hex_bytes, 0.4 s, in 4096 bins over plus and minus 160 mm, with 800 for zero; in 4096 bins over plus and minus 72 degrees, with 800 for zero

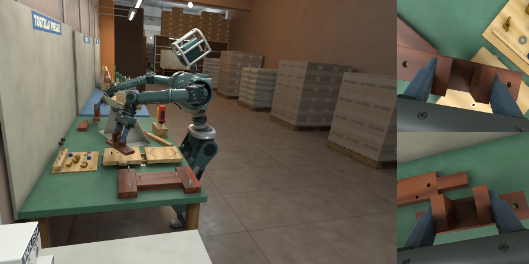R -762 456 1964, -62 76 -19, -29 0 96, 62. L -355 417 1175, -29 92 -27, -71 -1 71, 62. Base. Camera 1387, 2 29 96, 100 -8 0

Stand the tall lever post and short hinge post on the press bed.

95D62C6858008008008BE8008008008008008008BE800800800
